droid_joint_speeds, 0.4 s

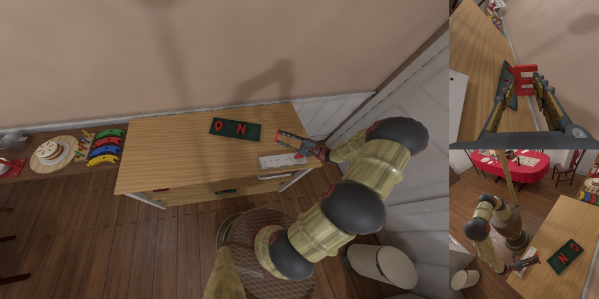R joints 30 39 29 92 77 88 -40, 592 -13 995, 32 94 -10, 51 -8 86, 43. Torso joints 253. Base. Camera 43 202 1728, 48 11 -87, 21 -98 0

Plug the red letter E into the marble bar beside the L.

[0.33, -0.11, 0.19, 0.51, 0.66, -0.03, 0.57, 0.75, 0.000, 0.000, 0.000, 0.000]
